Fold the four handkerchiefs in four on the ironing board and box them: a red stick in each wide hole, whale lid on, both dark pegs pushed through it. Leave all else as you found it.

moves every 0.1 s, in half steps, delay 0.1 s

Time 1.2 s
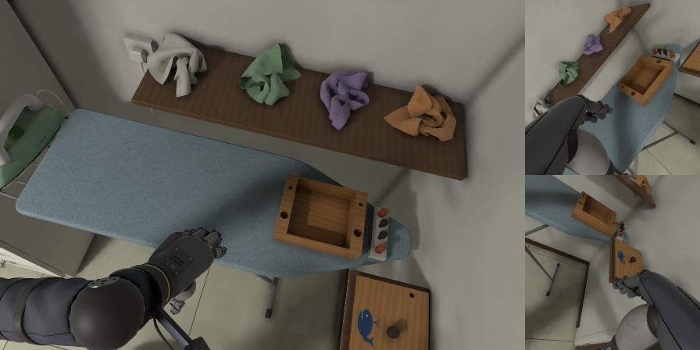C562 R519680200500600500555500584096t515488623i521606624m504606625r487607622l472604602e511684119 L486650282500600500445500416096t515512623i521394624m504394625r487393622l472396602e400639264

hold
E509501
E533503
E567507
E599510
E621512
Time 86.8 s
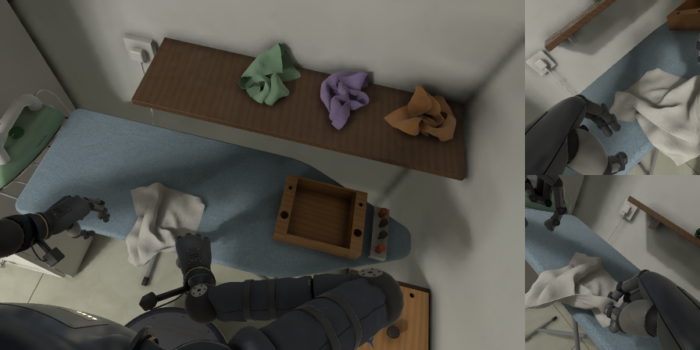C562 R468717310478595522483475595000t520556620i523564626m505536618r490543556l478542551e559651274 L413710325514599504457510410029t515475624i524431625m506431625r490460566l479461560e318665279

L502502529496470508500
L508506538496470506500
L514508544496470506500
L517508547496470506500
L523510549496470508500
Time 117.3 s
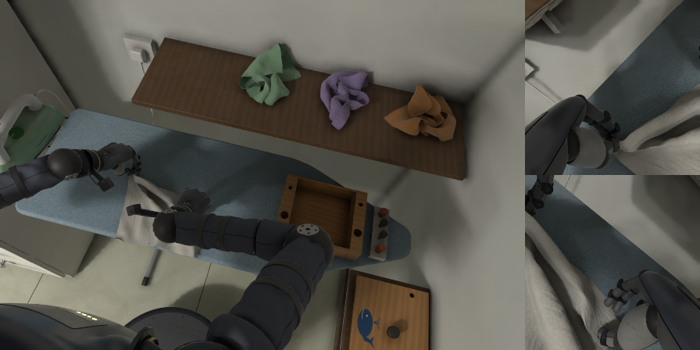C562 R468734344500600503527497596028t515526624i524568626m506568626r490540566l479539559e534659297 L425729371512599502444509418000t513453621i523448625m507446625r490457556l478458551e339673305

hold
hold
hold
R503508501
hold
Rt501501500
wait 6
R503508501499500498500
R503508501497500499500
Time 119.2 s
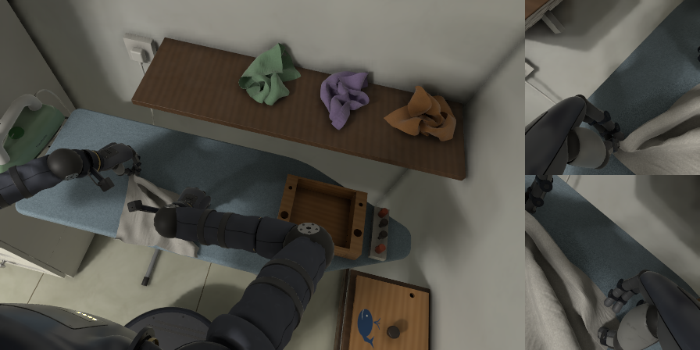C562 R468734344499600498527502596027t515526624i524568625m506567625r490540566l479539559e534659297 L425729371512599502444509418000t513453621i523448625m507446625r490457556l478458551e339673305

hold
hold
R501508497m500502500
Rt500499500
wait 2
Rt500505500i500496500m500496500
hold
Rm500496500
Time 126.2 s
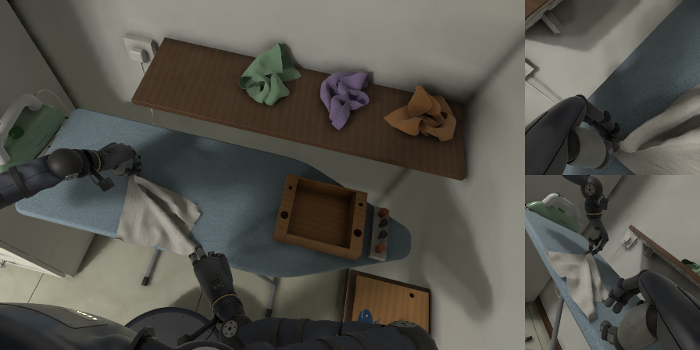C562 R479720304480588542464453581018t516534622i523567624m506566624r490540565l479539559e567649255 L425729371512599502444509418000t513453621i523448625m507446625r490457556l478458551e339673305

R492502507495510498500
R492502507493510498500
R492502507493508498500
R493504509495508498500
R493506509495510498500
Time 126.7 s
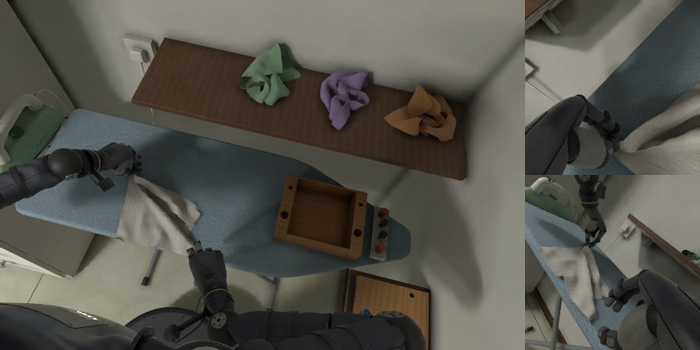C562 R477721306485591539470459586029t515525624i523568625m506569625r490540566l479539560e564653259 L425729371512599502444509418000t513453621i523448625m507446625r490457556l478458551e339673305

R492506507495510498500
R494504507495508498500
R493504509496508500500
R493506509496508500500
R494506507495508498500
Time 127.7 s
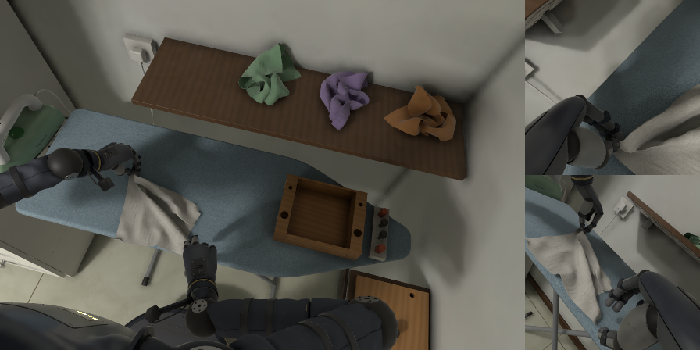C562 R474725310493595531484468593029t515525624i523568625m506569625r490540566l479539560e557661265 L425729371512599502444509418000t513453621i523448625m507446625r490457556l478458551e339673305

R495508508495508498500
R494508507495506498500
R495508504496506500500
R496508506496506500500
R496510506496506500500
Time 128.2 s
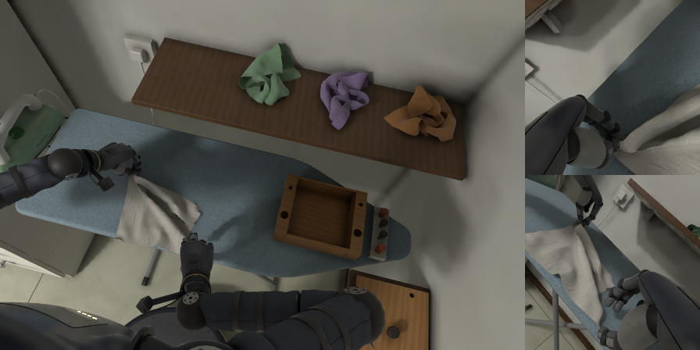C562 R472727311496596527490473596029t515525624i523568625m506569625r490540566l479539560e554663269 L425729371512599502444508418000t513453621i523448625m507446625r490457556l478458551e339673305

R496508506496506500500
R496508506496506500500
R496508506496506500500
R496510506496506500500
R498510505497506499500
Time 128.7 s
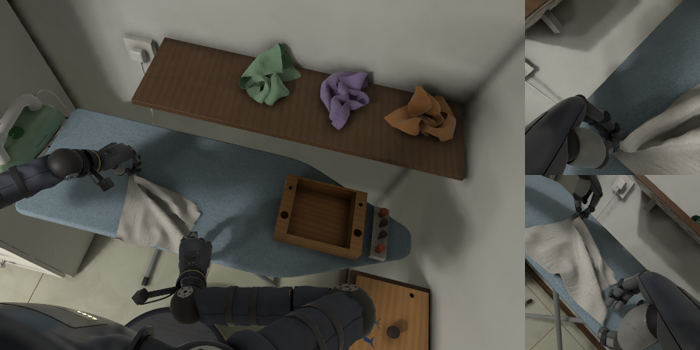C562 R471730313498597523495477597029t515525624i523568625m506569625r490540566l479539560e551666271 L425729371512599502444509418000t513453621i523448625m507446625r490457556l478458551e339673305

R499510503497504499500
R497510503497504499500
R497510503
R499510503498502501500
R499510503498504501500
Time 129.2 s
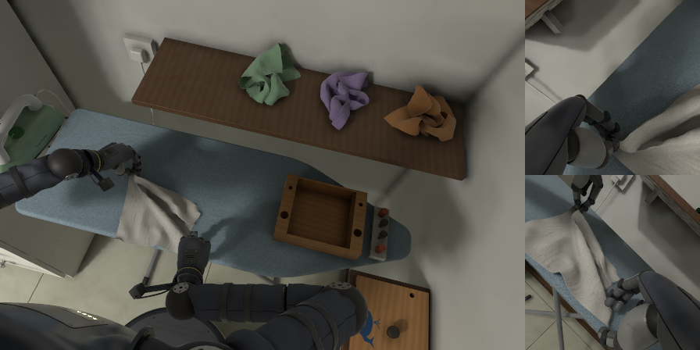C562 R471732314500598521499479598029t515525624i523568625m506569625r490540566l479539560e549668272 L425729371512599502444509418000t513453621i523448625m507446625r490457556l478458551e339673305

R499510503498504501500
R499510503497502499500
R499508503497502499500
hold
hold
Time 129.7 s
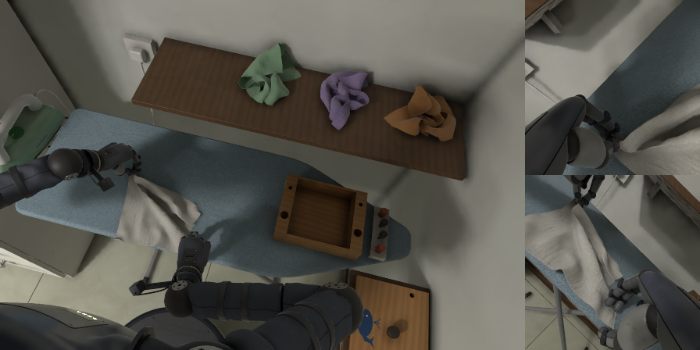C562 R470735314501598519501481598029t515525624i523568625m506569625r490540566l479539560e547669272 L425729371512599502444509418000t513453621i523448625m507446625r490457556l478458551e339673305

Rt500501500m500498500
Rt500504500i500496500m500495500
Rm500495500
Rt500504500m500495500
Rt500503500i500496500m500495499
Rt500503500i500496500m500494499
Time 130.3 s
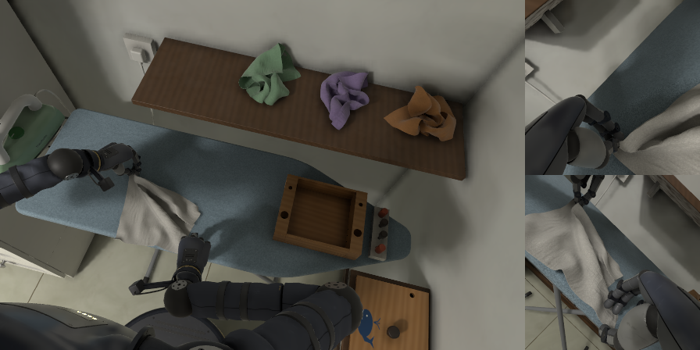C562 R470735314500598519501481598020t515529624i523565625m506564626r490540566l479539560e547669272 L425729371512599502444509418000t513453621i523448625m507446625r490457556l478458551e339673305

Rt500503500i500496500m500495500
Rt500503500i500496500m500496500
Rt500504500i500496500m500496500
Ri500495500m500495500
Rt500504500i500495500m500495500
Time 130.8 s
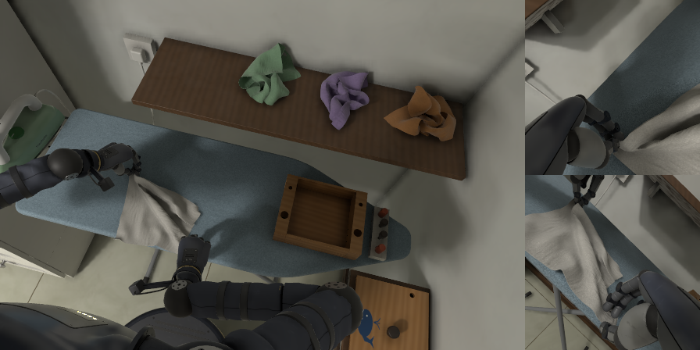C562 R470735314501598519501481598010t515533624i523559625m506558625r490540566l479539560e548669272 L425729371512599502444509418000t513453621i523448625m507446625r490457556l478458551e339673305

R499502498t500504500i500495500m500495500
Rt500504500i500494500m500494499
Rt499504500i500494500m500494499
Rt499505500i500493499m500499499
Rt499506500i500494498
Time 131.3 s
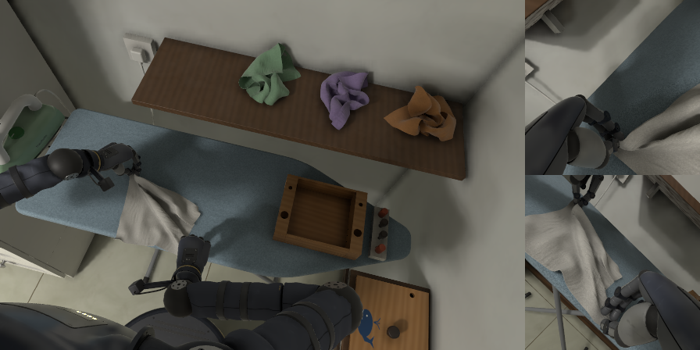C562 R470734315501598519501481598000t515537625i524552626m506553626r490540566l479539560e547669272 L425729371512599502444509418000t513453621i523448625m507446625r490457556l478458551e339673305

Rt500505500
Rt500507500
hold
Rt501505498i499500500m500499499
Rt502514495i497494498m500492497r500500499l500500499
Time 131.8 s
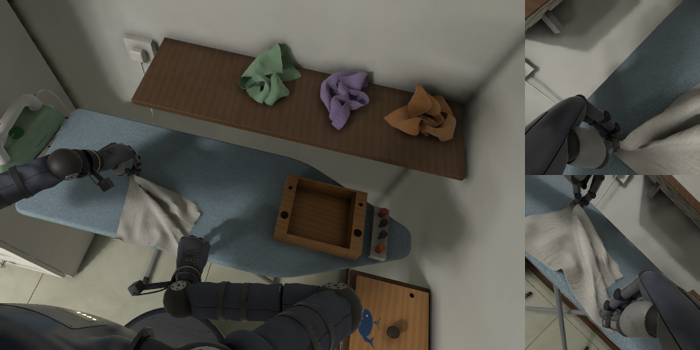C562 R470734314500598519501481598000t514542626i525549625m506554625r490540566l479539560e547669272 L425729371512599502444509418000t513453621i523448625m507446625r490457556l478458551e339673305

Rt503522491i496490496m499489495r500500497l500500497
Rt503526489i496488495m499488495
Rr500500497
Rt504523490r500500497l501501498
Rl501501498
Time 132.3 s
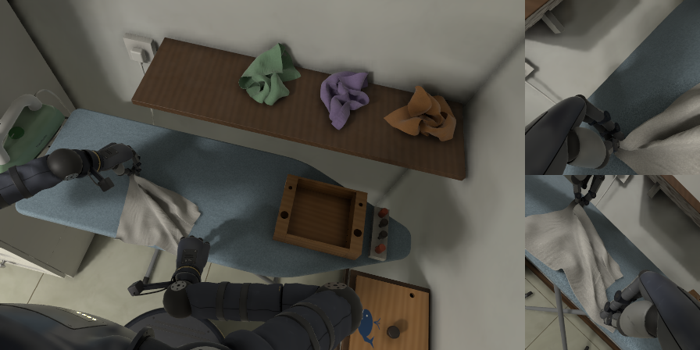C562 R470734314500598519501481598000t514546624i523548625m507551625r490540561l479540556e547669272 L425729371512599502444509418000t513453621i523448625m507446625r490457556l478458551e339673305

Rr500500497l501501498
Rr500500497l500500498
Rl500500498
Rr500501497l500500498
Rl500501498
hold
Rr499501499l500501499
hold
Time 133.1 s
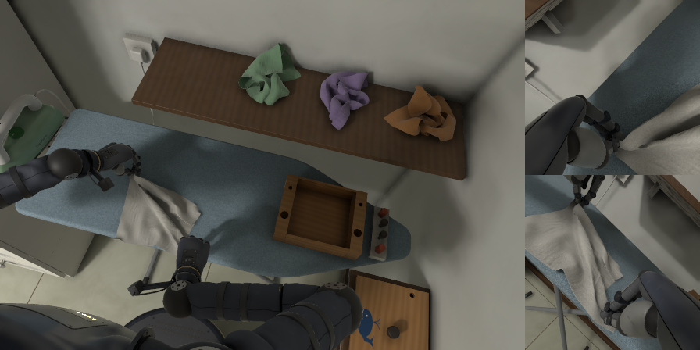C562 R470734314500598519501481598000t514546624i523548625m507551625r490543556l478542551e547669272 L425729371512599502444509418000t513453621i523448625m507446625r490457556l478458551e339673305

Rr499501499
Rr500502499
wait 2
R503496501503500501500t503517493i498493497m499494496r500500501l500500501e501496504
R503486501506500500500t502498498i501507501m500507499r500499502l501499504
R499480498515500501500t501481501i501519501m501518501r500498505l501498506
R498482490522498501500t501476501i501520501m501519501r500498508l500499504
R497490482528498500500t500479501i500517500m500514501r500498507
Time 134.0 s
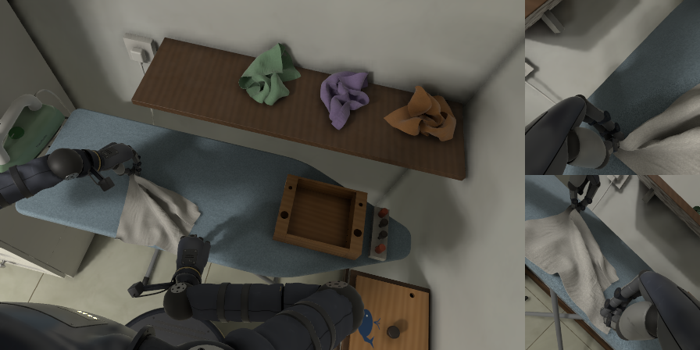C562 R470731314500596526501474596008t515537624i524559626m507562625r490542559l479540556e548669270 L425729371512599502444508418000t513453621i523448625m507446625r490457556l478458551e339673305

R499498479530498501500l500500502
R500502477532496501500i499504499m499502500r500500502e494518479
R499504475532496499500r500500501e491518482
R498506471530496500500l500500501e487520477
R499508468530498501500e486520475
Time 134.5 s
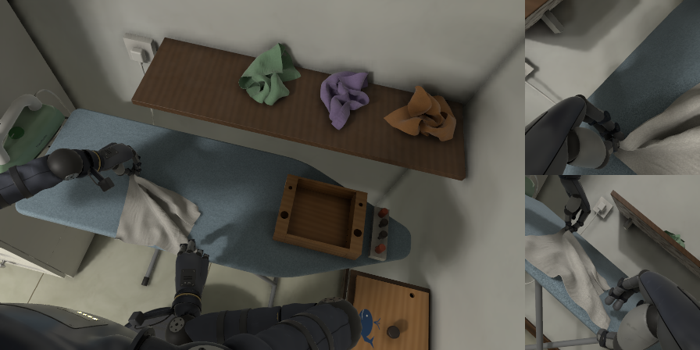C562 R470731309499585553498447585035t515522625i524572625m506572625r490540566l478540558e546674264 L425729371512599502444508418000t513453621i523448625m507446625r490457556l478458551e339673305

R500508470526498501500l500499501
R500506477520498501500
R500504487511498500500
hold
Rl501500500
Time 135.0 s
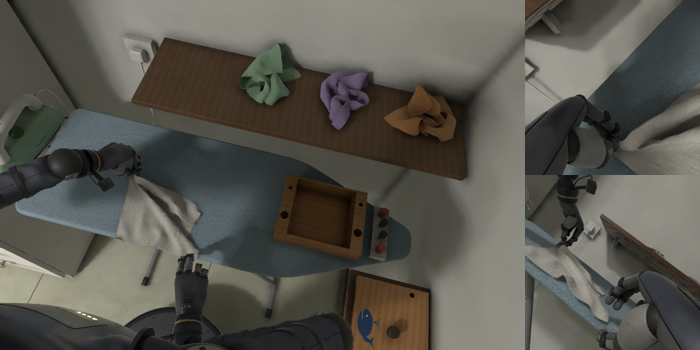C562 R470732303497574567497433574035t515522625i524572625m506572625r490540566l478539559e544677260 L425729371512599502444509418000t513453621i523448625m507446625r490457556l478458551e339673305

R500500500500500500500
hold
Li495519490
L499512498500490504500t506473484i496515492m498516490r500501501l500500501
L497528499497478510500t504494496i499501498m499503496r500503503l501502503
L497524499498480507500t501515502i499489500m499490499r500503508l501503505
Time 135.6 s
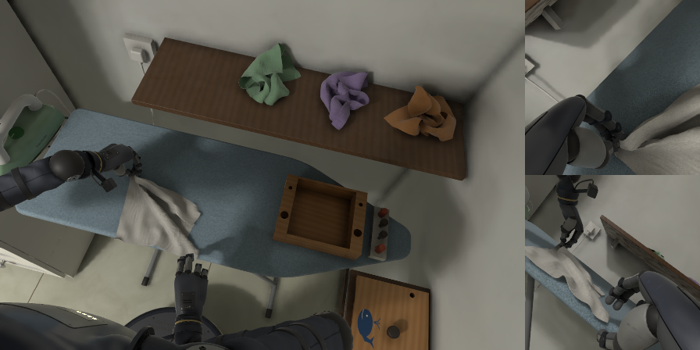C562 R470732303497574567497433574035t515522625i524572625m506572625r490540566l479539559e544677260 L424732371508600502450506414000t515453621i527449624m507445626r490458557l478459552e342676303

Lt500521503i498484501m499487500r500501505l501501504
L499502498500498500500t501524504i499485501m500487500r500500504l500501503
Lt500513502i499492501m500493501r500500502
Lt500503500i499498500m500499500l500500502
Lt500499500r500500502
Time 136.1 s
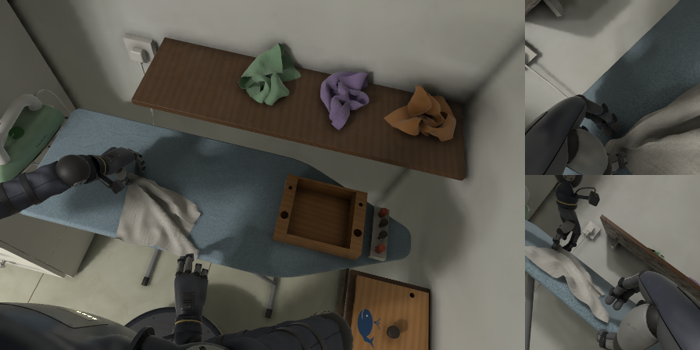C562 R470732303497574567497433574035t515522625i524572625m506572625r490540566l479539559e544677260 L424733371507600502454505412028t515475624i524432625m506432625r490460564l478461557e343677302

Lt500498500r500500502l501500502
Lr500500502
Rt500499500i500501500m500501500 Lt500502500i500498500m500498500l500500502
Rt500490500i500510500m500510500 L500488500t500511500i500489500m500489500l500500501
R498500501498500501500t500483500i500517500m500517500 L500470500502500499500t500519500i500481500m500481500
R497500503497498499500 L497452497506500498500t500519500i500482500m500481500
R495500504496498500500 L495440493507498497500
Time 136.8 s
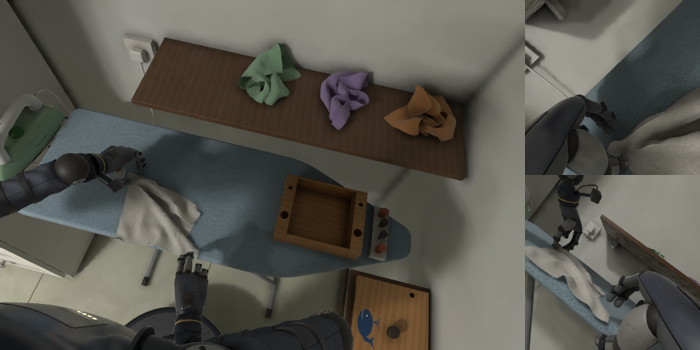C562 R470732304497575566497434575059t515510625i524584626m506584626r490540566l479539559e544677261 L424729371508600503454507412053t515487625i524419625m506419625r490460566l479461560e341676302

R496500506496498500500 L493450477513500495500m500495500
R498502507496498500500 L493468453522502490500
R498502507496498500500 L492484433524502489500i500499500
R496502506496498500500 L491490420520502490500
R498502507496498500500 L492494415518504491500
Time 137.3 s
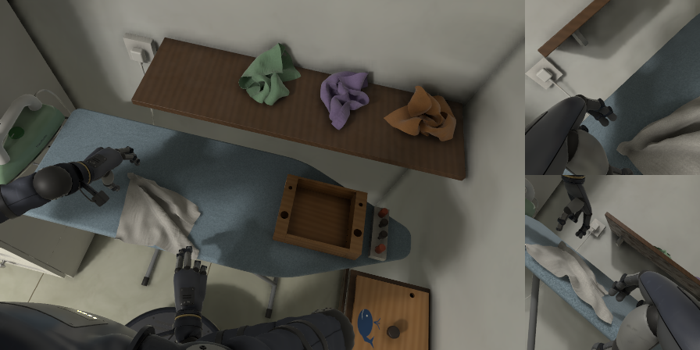C562 R469732305496578563495437577069t515505625i524589625m506589625r490540566l479539559e545676262 L423718360515597519454524414070t515496624i524411625m506411625r490460566l479461560e332676288

R499504509496498500500 L495496417518504491500
R499504509494498500500 L496498416516502492500e476500413
R499504509494498500500 L495500417518502491500e482498406
R499504509 L495508419520502490500
R502506510497498499500 L496520420522500490500
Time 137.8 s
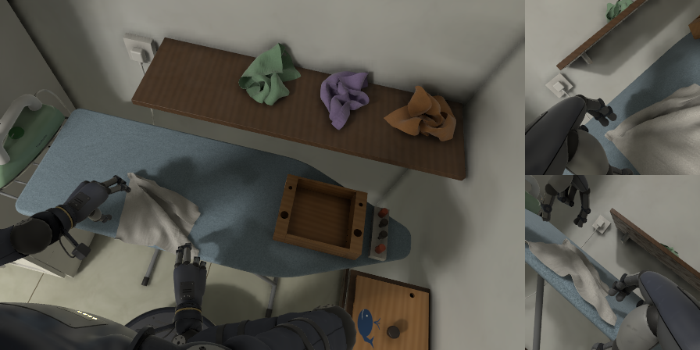C562 R468734308495581559494441580069t515505625i524589625m506589625r490540566l479539559e545675263 L421717338524590535455542421070t515496624i524411625m506411625r490460566l479461560e326676262

R502506510 L497534435522500492500
R503506509 L498544454521500494500
R503508509 L498550467518500496500e601512358
R503508509 L497556482
R503506507 L498558494
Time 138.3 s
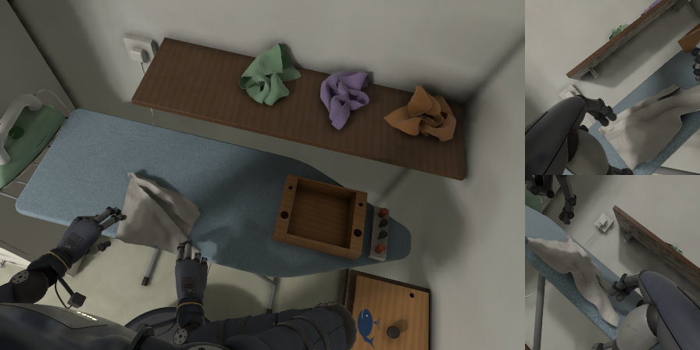C562 R469735310495581558493441581069t515505625i524589625m506589625r490540566l479539559e545675264 L421727324530581550459559430070t515496624i524411625m506411625r490460566l479461560e347679225

R500504506 L501548502
R500502506 L503532501
L503514501
hold
L498500501
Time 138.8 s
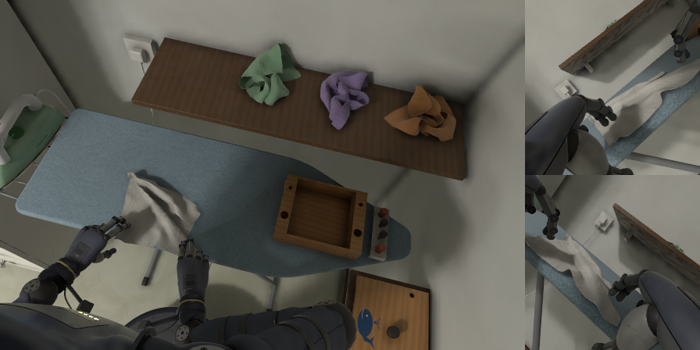C562 R469736311495581558493441581069t515505625i524589625m506589625r490540566l479539559e545675265 L421736324530581551458559431070t515496624i524411625m506411625r490460566l479461560e368681216

hold
R502502499
R502506499 L503504501
R500510500e496502506 L500510500
R498510501 L500512500
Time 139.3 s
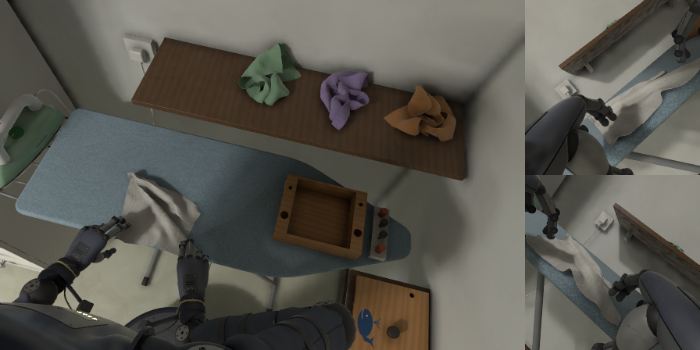C562 R469737311495581558493441581069t515505625i524589625m506589625r490540566l479539559e545675265 L421737324530581551459559431070t515496624i524411625m506411625r490460566l479461560e369682216

R500510500 L498510501
R499512498 L500510500
R499512498 L500512500
R500512500 L500512500
R500508500 L500508500e501502502
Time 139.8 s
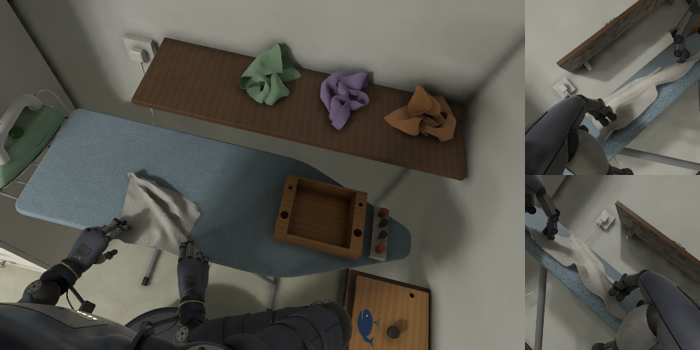C562 R469740311495581558493441581069t515505625i524589625m506589625r490540566l479539559e544676265 L421740324530581551458559431070t515496624i524411625m506411625r490460566l479461560e373683216

R500504500501500502500 Le494500502
hold
hold
hold
R501500497 L499500496
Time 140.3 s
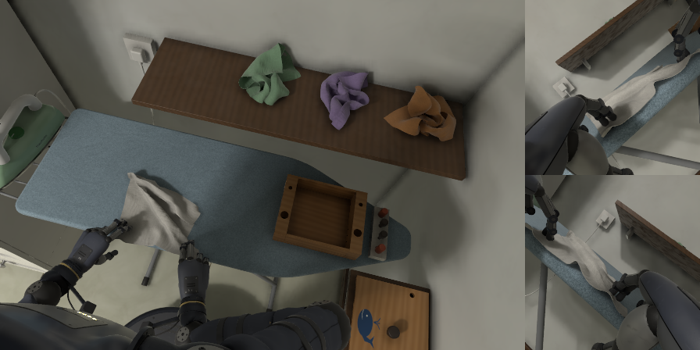C562 R469741311494581559493441580070t515505625i524589625m506589625r490540566l479539559e543676265 L421741324530581551459559431070t515496624i524411625m506411625r490460566l479461560e373683217

R500500494 L497500493e496496495
R498502490499498498500 L498500488e493494492
R498500488 L497500486e497492491
R499500485 L496500484
R499500485i500498501 L496500484
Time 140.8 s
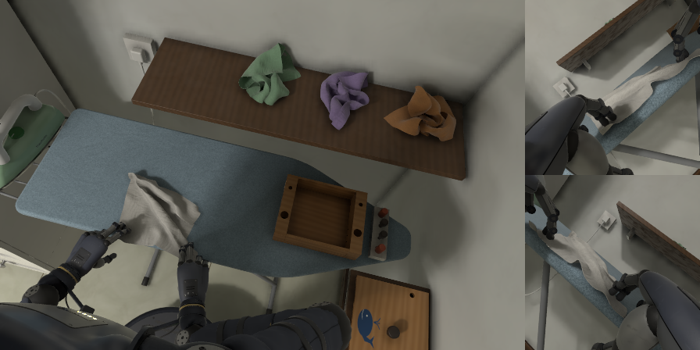C562 R469741309494581559492441580070t515505625i524590625m506590625r490540566l479539559e544677264 L420741321530581551458559431070t515496624i524411625m506411625r490460566l479461560e372681214

R500500487 L497500486
R500500489 L497500486e498492490
R498500490i500498500 L498500488e491494493
L499500492e492496496
R499502496i500497500
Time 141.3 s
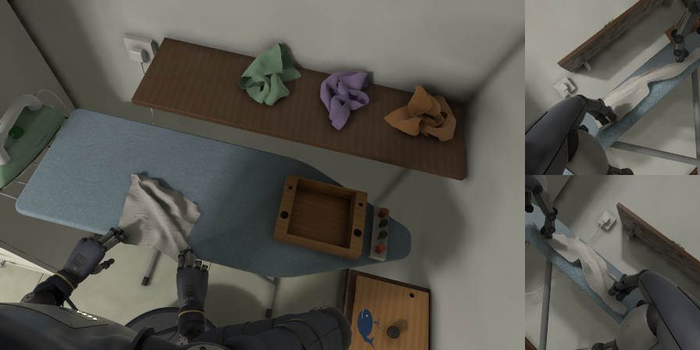C562 R469741306494581559492441580070t515505625i524590626m506590625r490540566l479539559e544677263 L419741318530581551459559431070t515496624i524411625m506411625r490460566l479461560e372679212

hold
Ri500498500
R500500500
hold
Ri500497500
Ri500497499m500498499
hold
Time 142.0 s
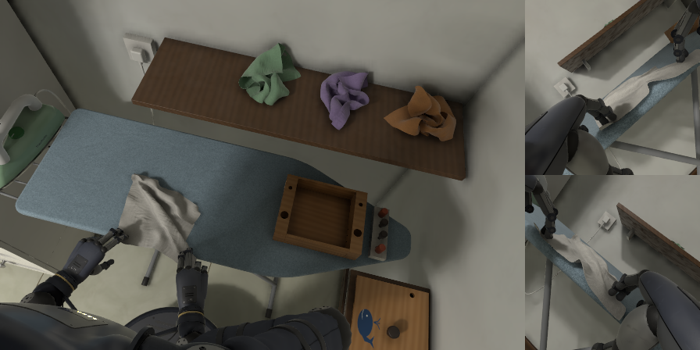C562 R468741306494581559492441580070t515505625i524589626m506590625r490540566l479539559e544677262 L419741318530581551459559431070t515496624i524411625m506411625r490460566l479461560e372679212

hold
Ri500499500
hold
Rm500499501
Ri500500501 L501496504
Rm500500501 L501494508
L502494510
L502496510497498499500
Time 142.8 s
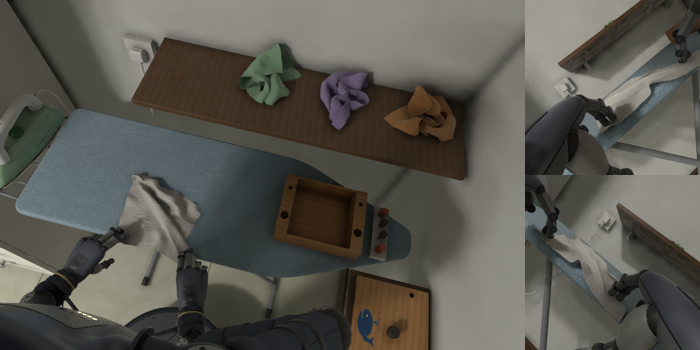C562 R469741306494581559492441580069t515505625i524588626m506589625r490540566l479539559e544677262 L419740319530581551459559431070t515496624i524411625m506411625r490460566l479461560e370679213

L502496510
L502498510500500500500
Ri499500500 L504500511
L502500512
L502502510
